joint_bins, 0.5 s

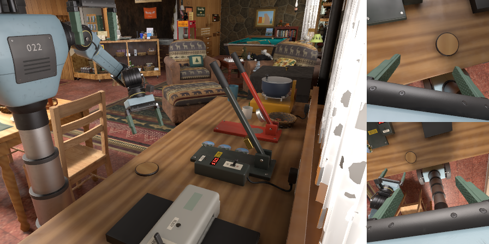R joints 120 11 -87 91 -60 98 -97, 356 19 472, 0 0 -100, 0 -100 0, 110. L joints -10 53 -15 140 37 -75 21, 326 247 122, 45 -21 -87, -43 -90 0, 110. Torso joints 441. Camera 878 -498 512, -43 82 -38, 89 46 -2

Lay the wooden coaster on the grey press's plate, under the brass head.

128 128 128 128 128 128 128 255 141 84 80 112 74 135 118 255 128
